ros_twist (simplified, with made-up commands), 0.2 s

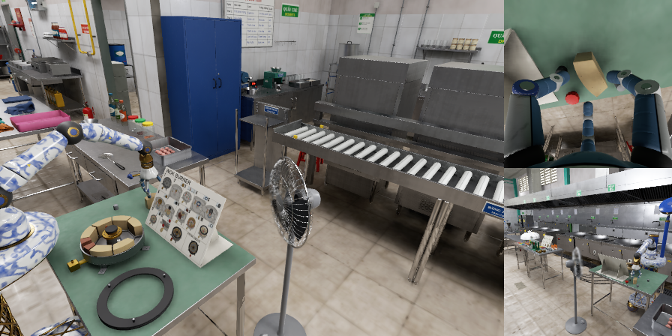R 644 -118 88, 1 0 -100, 87 50 0, 63, tips 0 -39 146, 35 20 146, -34 20 147. Base. Camera -287 -1165 880, 81 40 -44, 45 -89 3

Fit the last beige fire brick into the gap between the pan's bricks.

twist: {linear: {x: 0.000, y: 0.003, z: -0.092}, angular: {x: 0.00, y: 0.00, z: 0.00}}
gripper: {position: 0.064}
thumb: {thumb_x: 0.000, thumb_y: 0.000, thumb_z: 0.000}
index: {index_x: 0.000, index_y: 0.000, index_z: 0.000}
middle: {middle_x: 0.000, middle_y: 0.000, middle_z: 0.000}
cmd_vel: {linear: {x: 0.000, y: 0.000}, angular: {z: 0.00}}
